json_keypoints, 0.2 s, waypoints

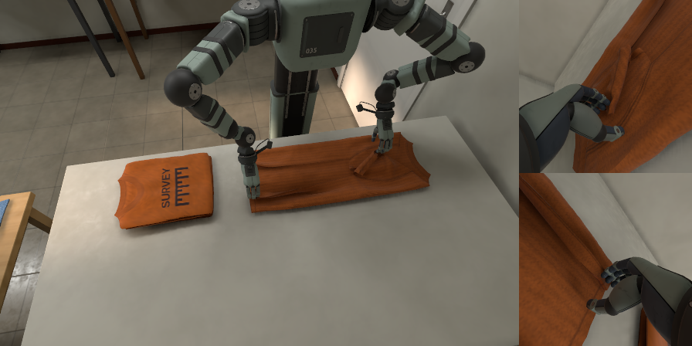R 360 -261 807, 1 0 -100, 100 -2 1, 44, tips 12 11 105, 18 68 105, 4 67 105, -11 68 102. L 259 245 816, 0 0 -100, -100 0 0, 44, tips 12 -11 105, 17 -67 105, 4 -68 105, -11 -68 102. Base. Camera 862 -318 1701, -53 8 -84, 17 98 -2
{"right": {"points": [359.2, -260.8, 927.0, 328.6, -259.8, 806.7, 392.4, -261.2, 807.4], "thumb": [12.2, 11.2, 104.5], "index": [17.9, 67.5, 105.0], "middle": [3.6, 67.5, 105.0], "ring": [-10.5, 67.9, 102.1]}, "left": {"points": [258.8, 245.6, 935.5, 227.3, 245.6, 815.4, 291.0, 245.3, 815.6], "thumb": [12.2, -11.3, 104.6], "index": [17.4, -67.3, 105.4], "middle": [3.5, -67.7, 105.3], "ring": [-10.6, -67.9, 101.9]}, "base": [0.0, 0.0, 0.000]}

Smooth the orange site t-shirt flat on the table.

{"right": {"points": [351.9, -260.6, 927.5, 321.0, -259.5, 807.2, 385.1, -260.9, 807.8], "thumb": [12.3, 10.9, 104.5], "index": [17.8, 67.7, 105.0], "middle": [3.6, 67.5, 104.9], "ring": [-10.5, 68.1, 102.2]}, "left": {"points": [250.3, 245.7, 936.0, 219.0, 245.7, 815.9, 282.6, 245.5, 816.1], "thumb": [12.3, -11.9, 104.5], "middle": [3.6, -67.9, 105.4], "ring": [-10.6, -68.1, 101.9]}}
